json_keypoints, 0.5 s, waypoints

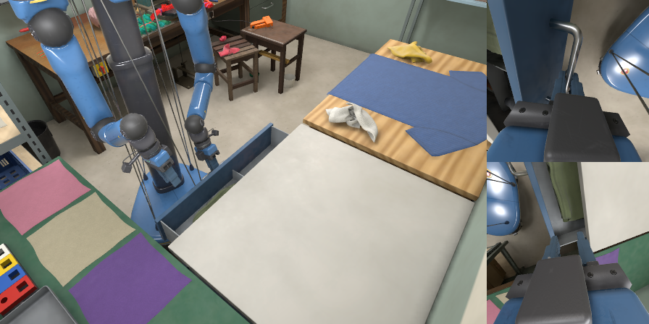R 460 -69 268, 24 23 -94, 91 29 31, 36. L 307 142 53, 37 13 -92, -86 -33 -39, 12. Base. Camera 1174 -182 1047, -61 33 -72, 50 87 -3
{"right": {"points": [430.7, -97.1, 381.0, 434.3, -77.6, 259.3, 485.2, -61.1, 276.5]}, "left": {"points": [262.5, 126.0, 162.9, 293.2, 136.8, 46.3, 320.7, 147.1, 58.8]}, "base": [0.0, 0.0, 0.000]}

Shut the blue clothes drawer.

{"right": {"points": [432.8, -95.6, 380.1, 436.2, -76.3, 258.4, 487.2, -59.7, 275.5]}, "left": {"points": [328.1, 150.0, 148.6, 388.1, 172.1, 46.5, 403.1, 177.7, 58.5]}, "base": [-0.1, 0.1, 0.000]}
